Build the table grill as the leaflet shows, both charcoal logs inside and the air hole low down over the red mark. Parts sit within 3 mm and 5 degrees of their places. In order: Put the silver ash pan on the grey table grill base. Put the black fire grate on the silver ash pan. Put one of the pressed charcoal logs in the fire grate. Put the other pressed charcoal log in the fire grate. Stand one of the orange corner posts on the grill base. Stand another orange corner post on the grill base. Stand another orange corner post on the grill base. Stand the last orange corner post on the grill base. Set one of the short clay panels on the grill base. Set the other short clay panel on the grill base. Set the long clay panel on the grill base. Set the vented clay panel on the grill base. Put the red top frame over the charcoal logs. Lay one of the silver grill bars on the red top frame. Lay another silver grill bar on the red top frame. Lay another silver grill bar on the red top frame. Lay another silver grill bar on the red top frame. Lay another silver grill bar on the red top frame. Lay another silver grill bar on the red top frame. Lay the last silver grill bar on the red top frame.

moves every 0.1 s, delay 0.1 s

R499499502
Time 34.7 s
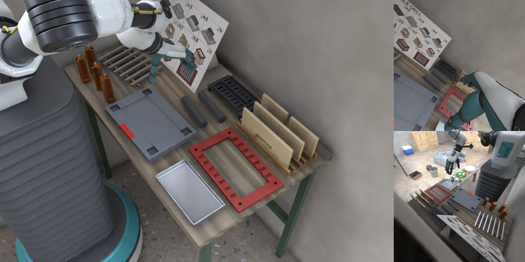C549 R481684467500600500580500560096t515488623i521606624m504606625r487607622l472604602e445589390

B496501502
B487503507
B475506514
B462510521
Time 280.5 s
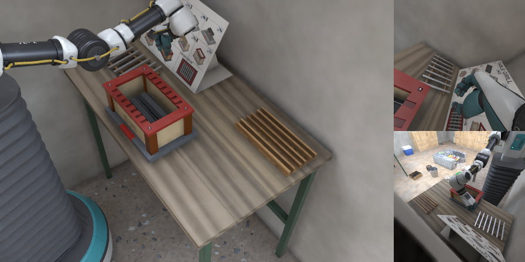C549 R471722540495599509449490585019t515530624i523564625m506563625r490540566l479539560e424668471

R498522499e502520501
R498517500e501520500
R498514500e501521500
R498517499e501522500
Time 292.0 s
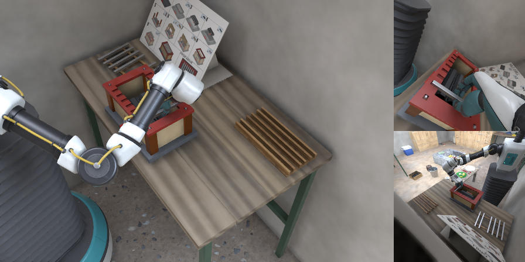C549 R472728472494599510439488578013t515533624i523561626m506561625r490542557l478541551e439699395

Rr500499505
Rr500499504l501499504
Rt501499500
hold
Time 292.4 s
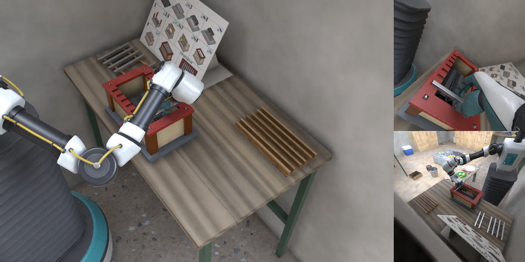C549 R472728472494599510439488578014t515533624i524562626m506561625r490540563l479539557e439699395

R498494502500500499500t501496500i500502500m500502500r500500502
R496486505501499498500t500495500l500500501
R494483516504497495500t500497500
R493487532507494491500
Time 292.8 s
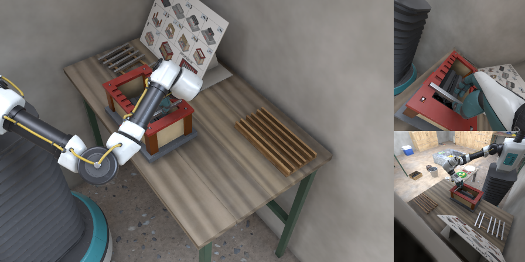C549 R472725474496599511438489578019t515529624i524563626m506563625r490540565l479539559e439698395

R494493546510494488500t500501500
R499494553511497488500
R504494555511500490500
R506496554510502492500
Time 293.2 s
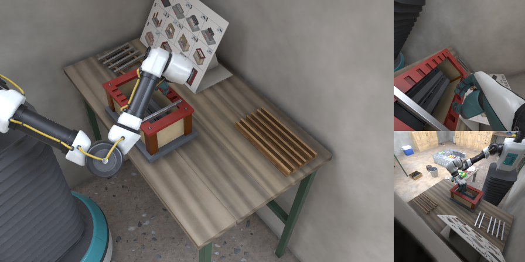C549 R471722493510596525432488572019t515529624i524564626m506563625r490540565l479539559e438709409

R506499554508503494500
R505502554506504496500
R502506554504505499500
R498510554501504501500
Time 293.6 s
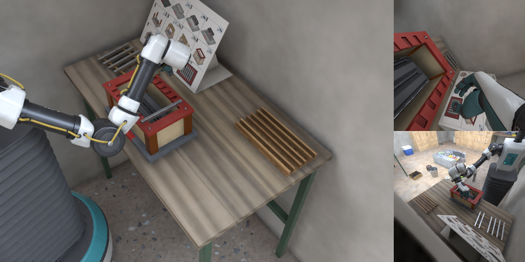C549 R474723520517592535435484574019t515530624i524564626m506563625r490540566l479539559e432718441

R492515552498503502500
R485519549495501503500
R478522545493500504500
R472524542491498505500
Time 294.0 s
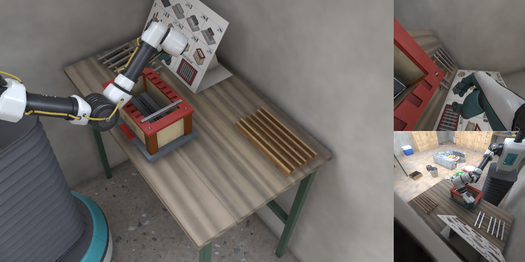C549 R470730539514594530437485576019t515530624i524564626m506563625r490540566l479539559e425717459

R467527537489497505500
R463529532488495505500
R463528525488495504500
R464526518488494504500
